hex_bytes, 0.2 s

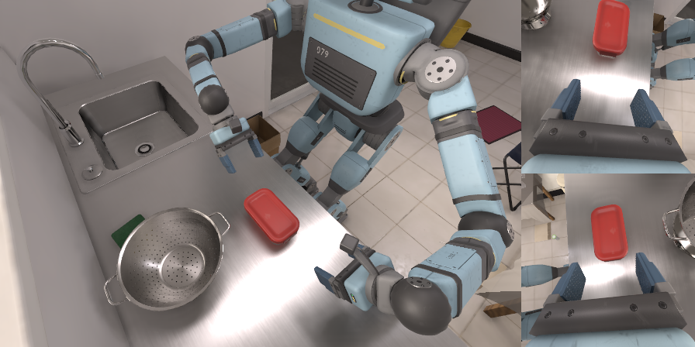R -43 515 434, 44 71 -56, -79 0 -62, 80. L 163 536 168, -43 69 58, 79 -1 61, 80. Camera 699, 0 80 60, 100 0 0

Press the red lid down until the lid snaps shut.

done
